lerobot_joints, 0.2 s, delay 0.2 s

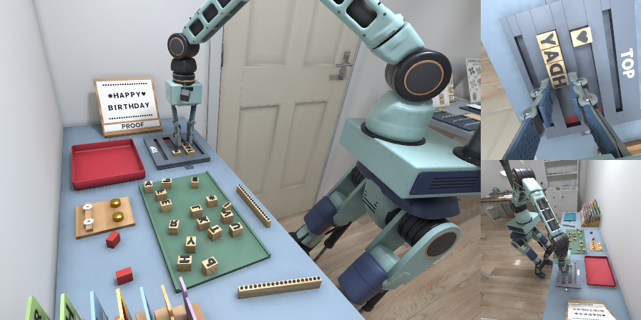R joints 24 51 -7 83 8 47 -141, 538 -275 41, 0 0 -100, 96 29 1, 23. Torso joints 359. Base. Camera 546 547 427, -21 -85 -48, -98 19 9
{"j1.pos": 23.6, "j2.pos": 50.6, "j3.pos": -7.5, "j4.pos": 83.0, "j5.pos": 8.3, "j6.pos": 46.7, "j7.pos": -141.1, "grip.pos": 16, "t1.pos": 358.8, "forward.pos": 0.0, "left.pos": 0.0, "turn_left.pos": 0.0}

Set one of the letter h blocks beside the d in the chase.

{"j1.pos": 23.7, "j2.pos": 51.0, "j3.pos": -7.4, "j4.pos": 82.3, "j5.pos": 8.3, "j6.pos": 47.5, "j7.pos": -141.1, "grip.pos": 24, "t1.pos": 358.9, "forward.pos": 0.0, "left.pos": 0.2, "turn_left.pos": 0.0}
